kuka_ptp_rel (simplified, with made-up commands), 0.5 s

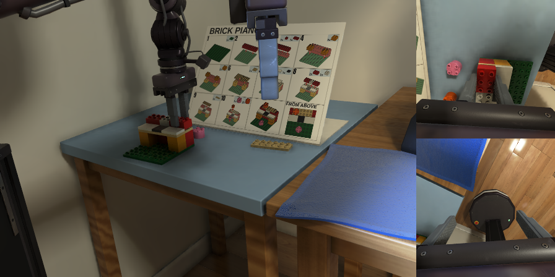R joints 4 -3 -42 99 2 -104 41, 372 44 1008, 0 0 -100, 0 -100 0, 110. L joints 27 81 -103 99 -15 -17 -113, 161 430 834, 0 0 -100, -48 -88 0, 30. Torso joints 945. Base. Camera 360 -494 1129, -13 93 -35, 99 11 -9

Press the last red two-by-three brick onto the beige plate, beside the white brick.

R: PTP_REL {A1 0.47, A2 -0.37, A3 -0.17, A4 -0.65, A5 0.03, A6 -0.10, A7 0.16}
L: PTP_REL {A1 -0.85, A2 -3.26, A3 -0.14, A4 -4.28, A5 0.83, A6 1.18, A7 0.26}
L: GRIP(0.0)
SET_torso({t1 -0.8})
